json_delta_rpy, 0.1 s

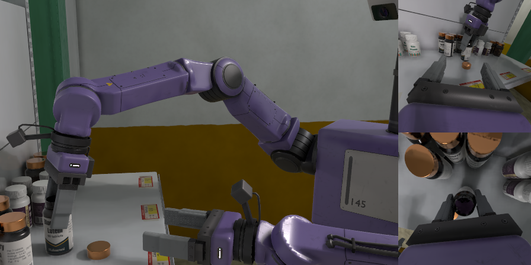R 636 -460 1168, 24 -9 -97, -35 -94 0, 48. L 576 -258 1180, 35 -94 0, -94 -35 0, 82. Camera 1013 134 1475, -79 -57 -22, -59 81 1

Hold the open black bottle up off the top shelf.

{"right": {"grip": 0.36}}
